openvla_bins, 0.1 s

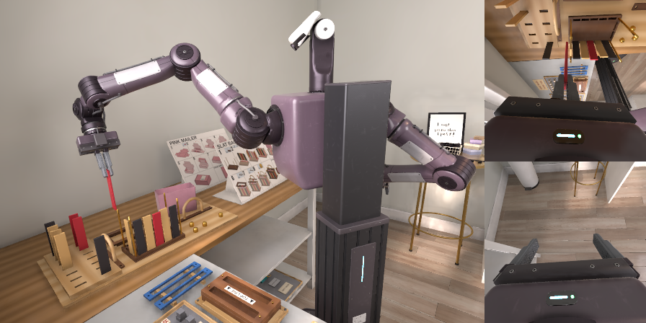R 639 136 1384, 44 53 73, 81 12 -58, 110. L -410 34 867, 32 95 -7, 77 -22 59, 5. Base. Camera 542, -6 -96 -27

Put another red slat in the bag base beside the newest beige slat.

128 128 128 128 128 128 255 131 137 130 128 123 126 0 128 128 128
